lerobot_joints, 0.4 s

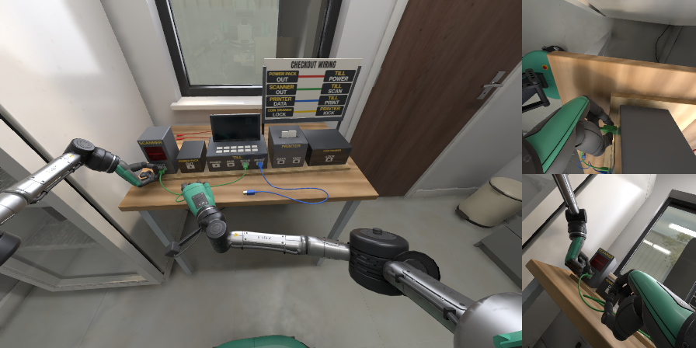R joints 54 11 -84 88 -41 -48 92, 543 178 852, 66 35 -67, 58 32 75, 0, tips 18 39 107, 20 51 108, 7 45 63, -10 43 56, -22 42 51. L joints 73 38 -60 34 -71 74 -60, 682 317 853, 59 -77 -25, 37 -2 93, 0, tips 7 -39 121, 16 -61 126, 7 -45 63, -10 -43 56, -22 -42 51. Torso joints 235. Base. Head -6 34. Camera 148 -9 1292, 74 -8 -67, -10 -99 1
{"right_j1.pos": 54.2, "right_j2.pos": 11.0, "right_j3.pos": -84.3, "right_j4.pos": 87.7, "right_j5.pos": -40.8, "right_j6.pos": -47.9, "right_j7.pos": 92.2, "right_grip.pos": 0, "right_thumb_x.pos": 18.0, "right_thumb_y.pos": 38.8, "right_thumb_z.pos": 106.9, "right_index_x.pos": 19.8, "right_index_y.pos": 51.4, "right_index_z.pos": 108.4, "right_middle_x.pos": 6.7, "right_middle_y.pos": 44.8, "right_middle_z.pos": 62.8, "right_ring_x.pos": -10.3, "right_ring_y.pos": 43.1, "right_ring_z.pos": 56.0, "right_little_x.pos": -21.9, "right_little_y.pos": 41.6, "right_little_z.pos": 50.6, "left_j1.pos": 73.0, "left_j2.pos": 38.2, "left_j3.pos": -59.8, "left_j4.pos": 33.7, "left_j5.pos": -71.4, "left_j6.pos": 74.1, "left_j7.pos": -59.8, "left_grip.pos": 0, "left_thumb_x.pos": 7.1, "left_thumb_y.pos": -39.2, "left_thumb_z.pos": 121.4, "left_index_x.pos": 16.2, "left_index_y.pos": -60.6, "left_index_z.pos": 126.4, "left_middle_x.pos": 6.6, "left_middle_y.pos": -45.2, "left_middle_z.pos": 63.1, "left_ring_x.pos": -10.3, "left_ring_y.pos": -43.0, "left_ring_z.pos": 56.1, "left_little_x.pos": -22.1, "left_little_y.pos": -42.0, "left_little_z.pos": 51.0, "t1.pos": 234.5, "forward.pos": 0.0, "left.pos": 0.0, "turn_left.pos": 0.0, "pan.pos": -5.8, "tilt.pos": 34.5}

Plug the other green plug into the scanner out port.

{"right_j1.pos": 52.6, "right_j2.pos": 8.7, "right_j3.pos": -84.4, "right_j4.pos": 84.4, "right_j5.pos": -39.9, "right_j6.pos": -48.9, "right_j7.pos": 91.4, "right_grip.pos": 0, "right_thumb_x.pos": 18.5, "right_thumb_y.pos": 49.2, "right_thumb_z.pos": 100.8, "right_index_x.pos": 21.1, "right_index_y.pos": 41.5, "right_index_z.pos": 101.4, "right_middle_x.pos": 6.7, "right_middle_y.pos": 44.6, "right_middle_z.pos": 63.1, "right_ring_x.pos": -10.4, "right_ring_y.pos": 43.4, "right_ring_z.pos": 56.0, "right_little_x.pos": -21.5, "right_little_y.pos": 41.4, "right_little_z.pos": 50.9, "left_j1.pos": 73.1, "left_j2.pos": 48.0, "left_j3.pos": -66.0, "left_j4.pos": 55.2, "left_j5.pos": -82.0, "left_j6.pos": 67.3, "left_j7.pos": -41.4, "left_grip.pos": 19, "left_thumb_x.pos": 14.1, "left_thumb_y.pos": -25.1, "left_thumb_z.pos": 123.9, "left_index_x.pos": 15.3, "left_index_y.pos": -70.9, "left_index_z.pos": 125.2, "left_middle_x.pos": 6.6, "left_middle_y.pos": -43.6, "left_middle_z.pos": 70.8, "left_ring_x.pos": -10.2, "left_ring_y.pos": -40.7, "left_ring_z.pos": 62.6, "left_little_x.pos": -21.4, "left_little_y.pos": -40.0, "left_little_z.pos": 57.1, "t1.pos": 234.6, "forward.pos": -0.1, "left.pos": 0.0, "turn_left.pos": 0.0, "pan.pos": -5.8, "tilt.pos": 34.5}
